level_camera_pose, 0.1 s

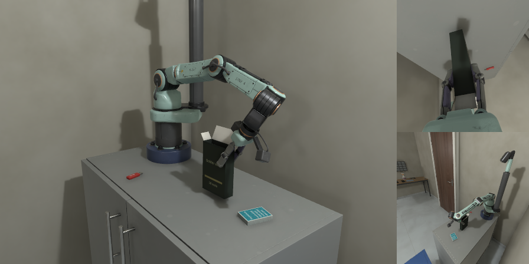R 76 290 776, -36 82 45, -78 -1 -62, 31. Camera 412, 0 27 96, 100 0 0
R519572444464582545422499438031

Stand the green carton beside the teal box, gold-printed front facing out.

R519576444466582546420500441029
